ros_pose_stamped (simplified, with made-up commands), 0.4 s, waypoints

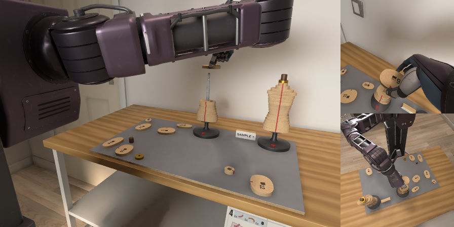R 586 -256 291, 0 39 -92, 100 -1 -1, 30, tips 13 9 104, 13 65 105, 5 37 53, -8 34 48, -18 35 43. Base. Camera -207 -421 360, 87 37 -31, 39 -92 -1
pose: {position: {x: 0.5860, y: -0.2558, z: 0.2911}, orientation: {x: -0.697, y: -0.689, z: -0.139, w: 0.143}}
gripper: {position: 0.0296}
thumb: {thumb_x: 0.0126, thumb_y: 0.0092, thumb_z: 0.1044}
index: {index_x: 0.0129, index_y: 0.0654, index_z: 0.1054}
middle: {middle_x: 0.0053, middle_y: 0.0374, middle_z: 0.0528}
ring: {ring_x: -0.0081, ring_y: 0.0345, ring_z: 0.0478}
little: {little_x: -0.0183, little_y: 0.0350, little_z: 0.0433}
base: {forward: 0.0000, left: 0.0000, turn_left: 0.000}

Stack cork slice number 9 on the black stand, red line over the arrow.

pose: {position: {x: 0.5958, y: -0.2457, z: 0.2836}, orientation: {x: -0.705, y: -0.681, z: -0.140, w: 0.138}}
gripper: {position: 0.0146}
thumb: {thumb_x: 0.0135, thumb_y: 0.0238, thumb_z: 0.1027}
index: {index_x: 0.0136, index_y: 0.0507, index_z: 0.1025}
middle: {middle_x: 0.0053, middle_y: 0.0374, middle_z: 0.0527}
ring: {ring_x: -0.0091, ring_y: 0.0360, ring_z: 0.0463}
little: {little_x: -0.0178, little_y: 0.0343, little_z: 0.0437}
base: {forward: 0.0001, left: 0.0001, turn_left: 0.000}
